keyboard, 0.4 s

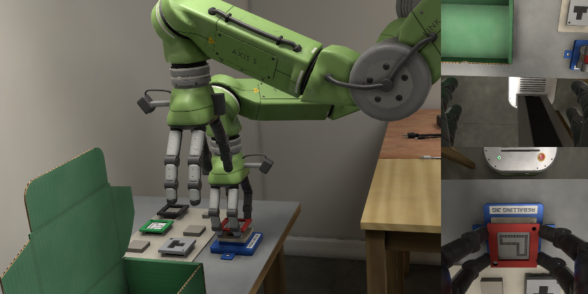R -16 446 1057, 0 100 0, -32 0 -95, 53, tips 18 -35 146, 18 34 146, -18 33 146, -18 -36 146. L -56 278 845, 0 100 0, 33 0 94, 126, tips 18 74 147, 18 -74 147, -18 -74 147, -18 74 147. Base. Camera 495, -2 26 96, 100 9 0

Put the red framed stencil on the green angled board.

R> f10 x15
